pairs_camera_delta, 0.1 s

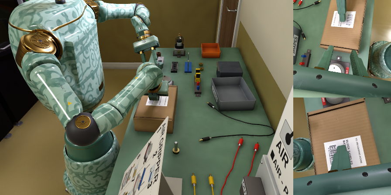R 44 -1 953, 16 36 92, 98 4 -19, 0. L 21 -151 1026, 24 97 -5, -89 24 38, 40. Base. Camera 642, -7 -81 -58

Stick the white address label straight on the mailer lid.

R: position x=-1 y=+6 z=+4 rotation rx=-0.3 ry=-0.4 rz=+0.5 grip=+1 | L: position x=+1 y=+1 z=+0 rotation rx=+0.1 ry=-0.1 rz=+0.1 | base forward=+0 left=+0 turn_left=+0.0
